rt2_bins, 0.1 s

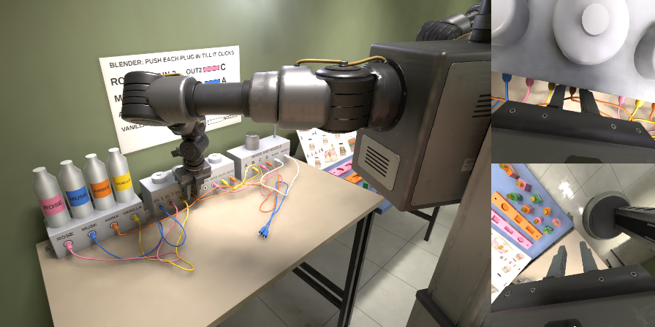R 375 -168 248, 0 0 -100, -100 -2 0, 26. L 472 550 48, 23 13 -97, 47 -88 0, 26. Camera -394 518 590, 88 -16 -45, -19 -98 -2

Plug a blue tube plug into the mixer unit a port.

0 128 128 128 128 128 128 194 124 125 140 126 130 123 196
